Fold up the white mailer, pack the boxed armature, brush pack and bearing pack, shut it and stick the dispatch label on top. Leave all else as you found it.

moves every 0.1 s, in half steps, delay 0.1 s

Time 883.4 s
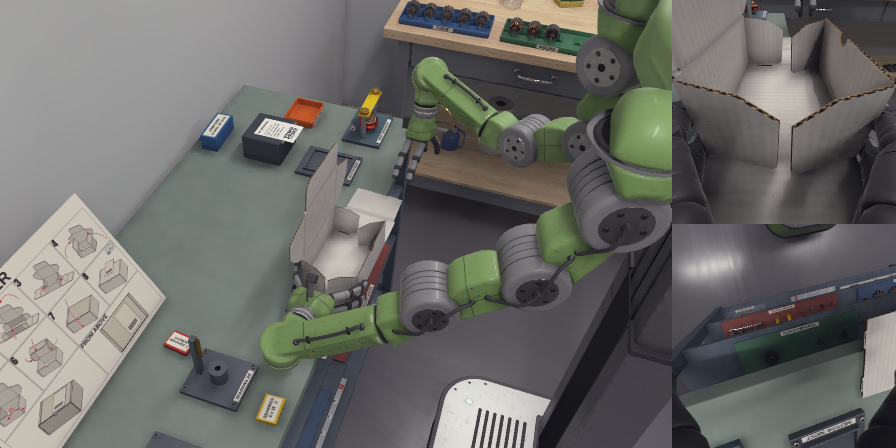C544 R561759567495597478454478414126t518399627i518602629m482602629r482398629e612701521 L504758469536529589593500462126t518576645i518423645m482424645r482576645e545696407

R505536503509486504500 Li500501501m500501500
R504532502505492503500 Lm500501500
R502526501 Lr500501500
R502524501 Lr500499500
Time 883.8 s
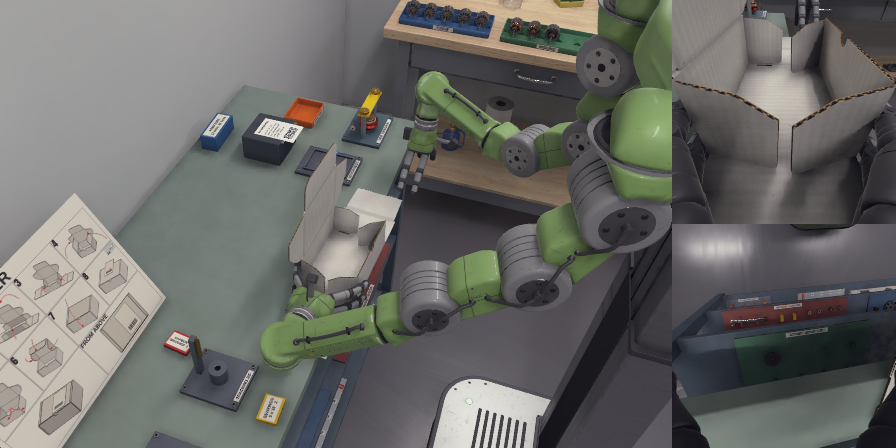C544 R562767568494598483464482409126t518399627i518602629m482602629r482398629e614705519 L504758469536529589593500462126t518577645i518421644m482423645r482577645e545696407

R502524501 Lt500496501i500506502m500503501r500497501
R502524501 Lm500504501r500496501
R502522501 Lt500495502i500509503m500507502r500494502
R503522499 Lt500492503i500513505m500512504r500488504
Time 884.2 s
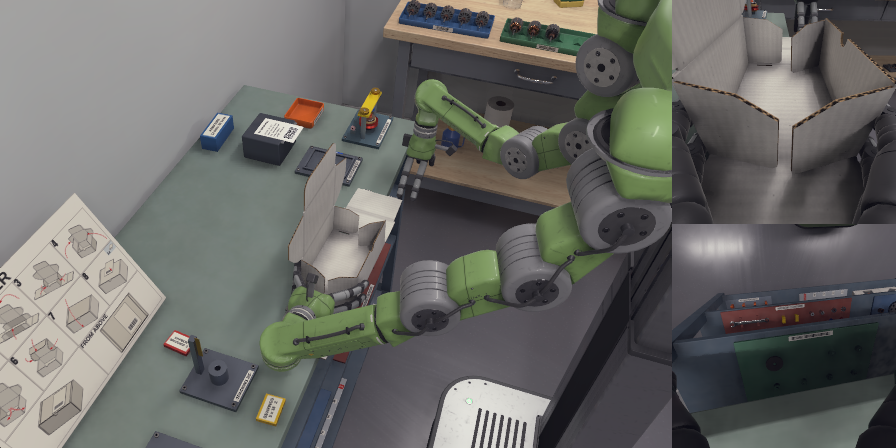C544 R562773569494598483464482409126t518399627i518602629m482602629r482398629e613706519 L504758469536529589593500462126t518576645i518423644m482424645r482576645e544696407

R503520499 Li500510504m500510504r500490504
Lt500495502i500505503m500506503r500494503
Lt500498501i500503502m500504502r500497502
R501498498 Li500503501m500503501r500498500
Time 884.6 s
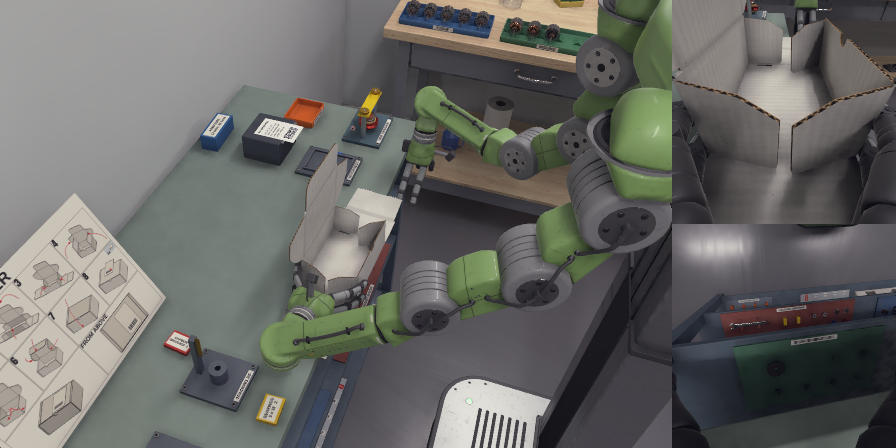C544 R562777569494598483464482409126t518399627i518602629m482602629r482398629e613707519 L504758469536529589593500462126t518575646i518423645m482425645r482575646e544696407

Lt500499501i500503501m500502501r500499500
Li500502501m500501501r500499500
Lt500498500i500501500m500501500r500501500
Lt500499500i500501500m500501500r500500501
Li500501500m500501500r500499500
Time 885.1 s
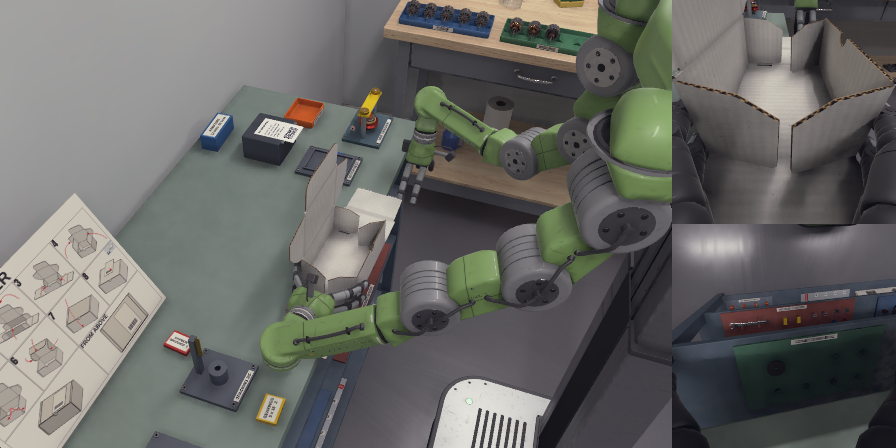C544 R562777569494598483464482409126t518399627i518602629m482602629r482398629e613707519 L504758469536529589593500462126t518577645i518422644m482424645r482577645e544696407

Lt500501500i500500501m500499500r500499500
Lt500501499i500499500m500498499r500501500
Lt500502499i500499500m500497499r500502500
Lt500502499i500500499m500498499r500502500
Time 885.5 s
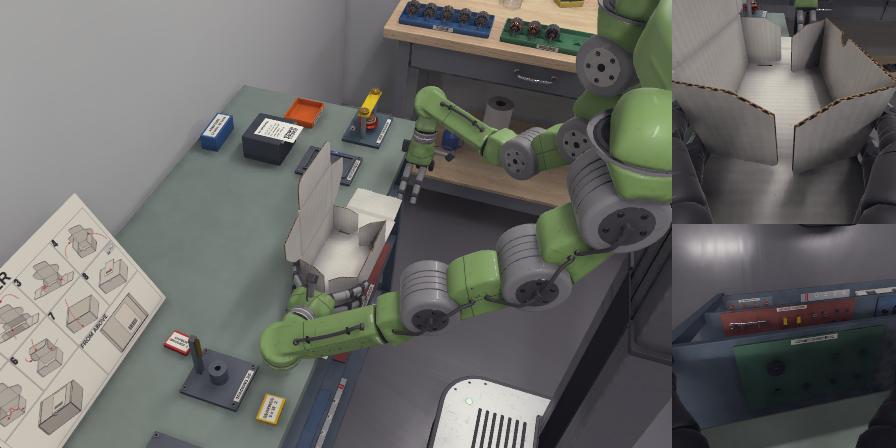C544 R562777569494598483464482409126t518399627i518602629m482602629r482398629e613707519 L504758469536529589593500462126t518579644i518419643m482423645r482578644e544696407

Lm500501500
Li500502500r500499500
Lr500498500
Lt500499500i500503501
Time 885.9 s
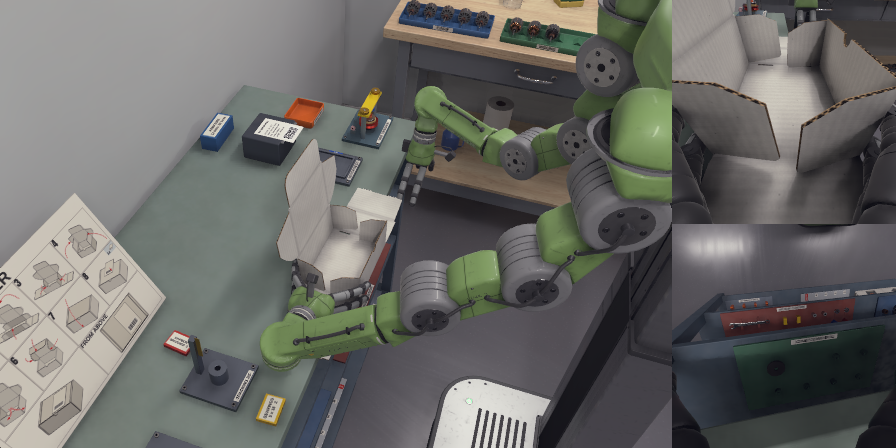C544 R562777569494598483464482409126t518399627i518602629m482602629r482398629e613707519 L504758469536529589593500462126t518581643i518417641m482423644r482581643e544696407

Lr500498500
Lt500497501i500501500m500499500r500495502
Lt500493503i500506503m500505502r500489505
Lt500488505i500515506m500514505r500481507
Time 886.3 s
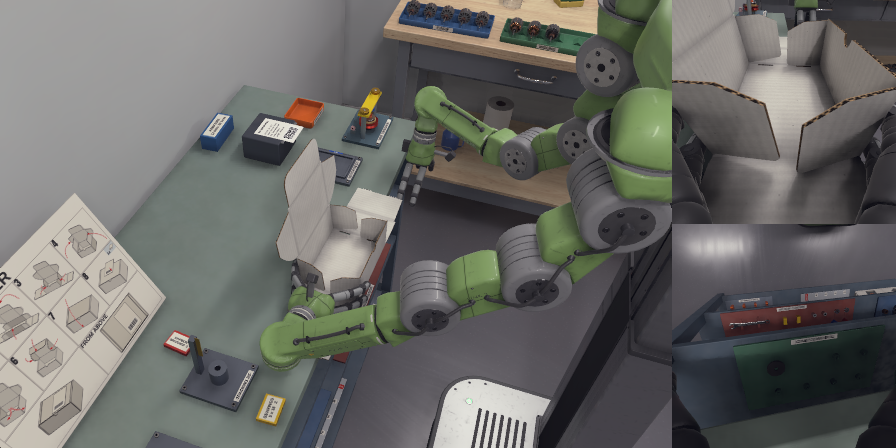C544 R562777569494598483464482409126t518399627i518602629m482602629r482398629e613707519 L504758469536529589593500462126t518580643i518417641m482423644r482579643e544696407

Lt500485505i500524508m500522506r500476507
Lt500491503i500516506m500517505r500482505
Lt500497501i500502501m500511503r500490503
Lt501500500i500497499m500507502r500494502
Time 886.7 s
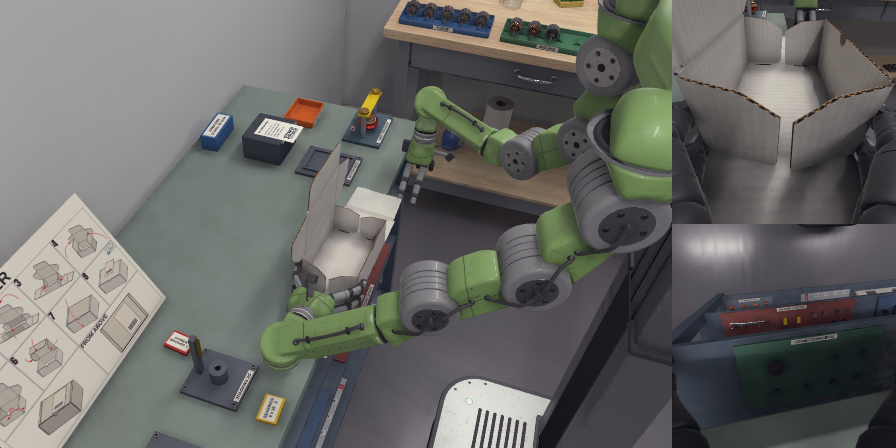C544 R562777569494598483464482409126t518399627i518602629m482602629r482398629e613707519 L504758469536529589593500462126t518573646i518427645m482425645r482573646e544696407

R496500498 Lt500495502i500505502m500517505r500487504
R487500494 Lt500487504i500518505m500530507r500475506
R483500485 Lt500484504i500523506m500534507r500471506
R485500475 Li500520505
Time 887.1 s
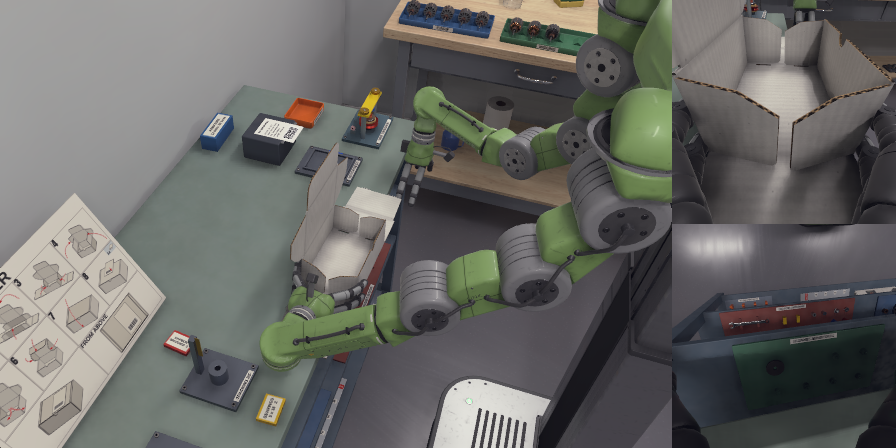C544 R560777568494598483464482408126t518399627i518602629m482602629r482398629e612707519 L504758469536529589593500462126t518573646i518427645m482426645r482573646e544696407

R491498476 Lr500471506
R498498486 Lm500531506
R501498494m500501499
hold
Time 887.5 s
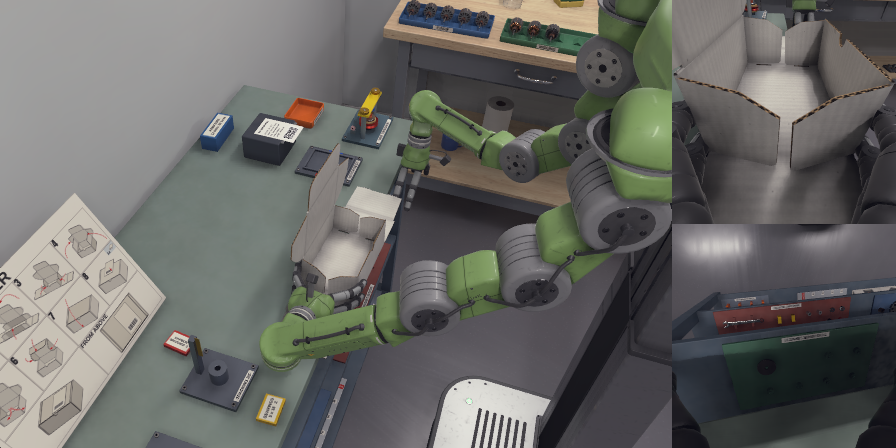C544 R558777565494598483464482409126t518399627i518602629m482601630r482398629e613707517 L504758468536528589593500462126t518572646i518427645m482426645r482573646e544696407

Rm500502498
Li500519505m500533507
R501498498
R495490487500498500500m500502498
